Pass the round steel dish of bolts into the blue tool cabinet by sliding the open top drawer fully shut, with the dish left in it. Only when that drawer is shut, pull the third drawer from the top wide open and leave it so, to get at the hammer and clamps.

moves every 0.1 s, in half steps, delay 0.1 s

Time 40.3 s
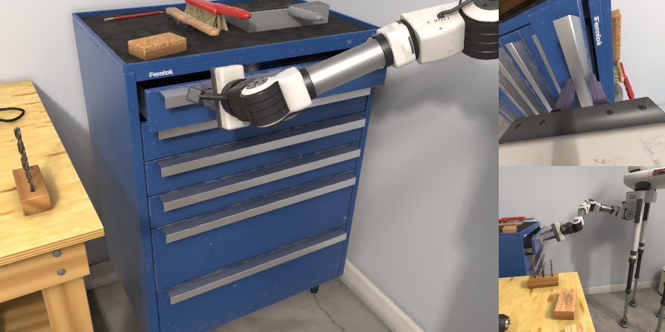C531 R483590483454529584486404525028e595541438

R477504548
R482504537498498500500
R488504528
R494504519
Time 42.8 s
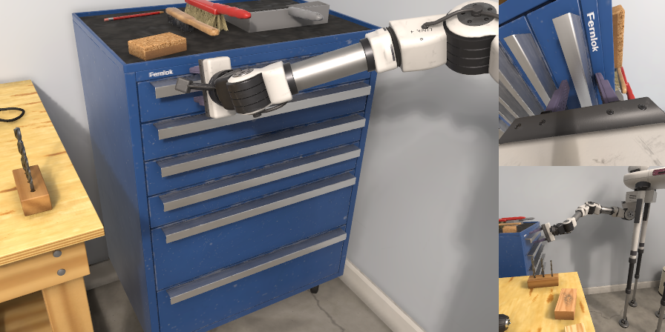C531 R477590494452528584486404524050e590546436

R504502489497500497500
R513506478
R525514460
R527532453
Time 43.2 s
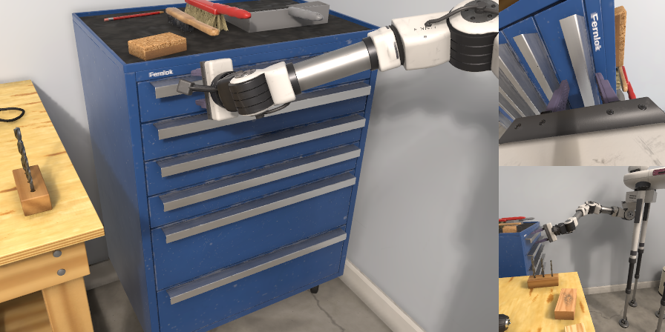C531 R479591491453529583485404525050e592545436

R517564469
R506594489
R502608498498502500500
R500608498e479564491
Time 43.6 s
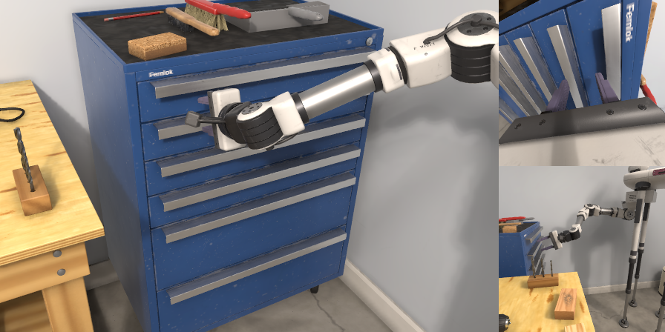C531 R482606485453530583485405526050e593551438

R500608498e474566486
R500606502500502500500e476562480
R494598509e471558475
R487576522e467544471
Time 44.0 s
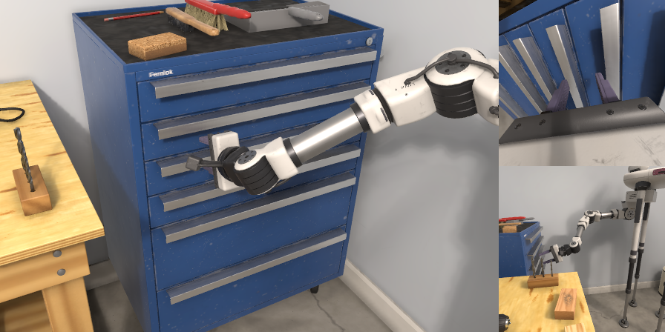C531 R482629486454530584485405526050e588564435

R480546537
R476518544
R480508537
R486502526498500500460
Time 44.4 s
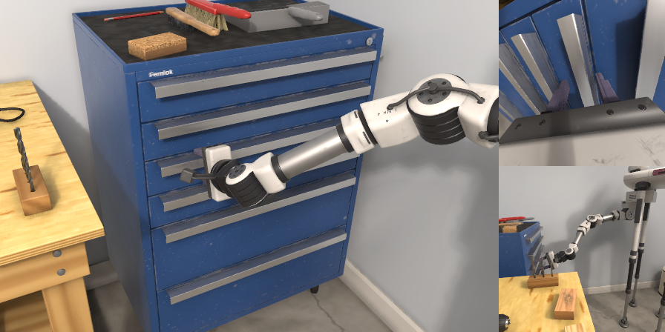C531 R478637493454530584485405526050e581573429

R493498515500500500460
R497498505500500500460
R498500502
hold
hold
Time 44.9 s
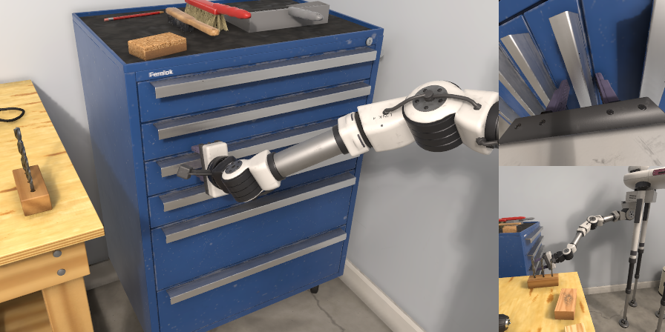C531 R476637496454530584486405526050e579576427

hold
R500502502500500500460
R500502500498500500490
R500502500498500500490
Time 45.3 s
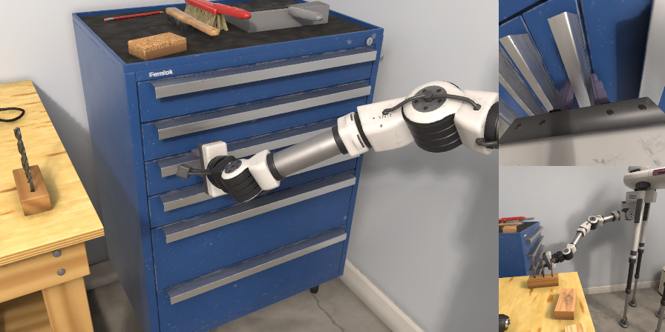C531 R476637496454529584486404526032e579576427

R500502500498500500490
hold
hold
R504502493
R510502484
